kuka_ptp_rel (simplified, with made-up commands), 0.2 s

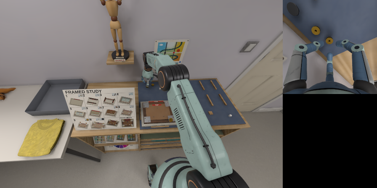R joints -9 65 46 -1 65 -107, 671 107 67, -1 0 -100, -44 90 1, 38, tips 0 -27 146, 23 14 146, -24 13 146. Torso joints 312. Base. Camera 44 205 737, 60 -4 -80, -7 -100 0

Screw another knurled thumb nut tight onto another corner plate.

PTP_REL {A1 0.14, A2 0.13, A3 -0.18, A4 0.16, A5 0.11, A6 -21.41}
GRIP(37.4)
